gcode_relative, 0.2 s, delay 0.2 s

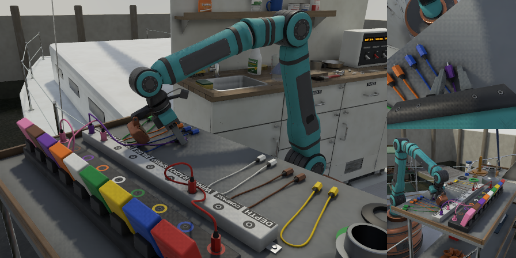R 550 -344 18, -34 33 -88, 70 71 0, 28. Camera 1389 131 436, -83 -42 -37, -46 89 0

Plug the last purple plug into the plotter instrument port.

G91 G1 X0.5 Y0.0 Z0.7 A0.0 B0.0 C0.0 S0.1
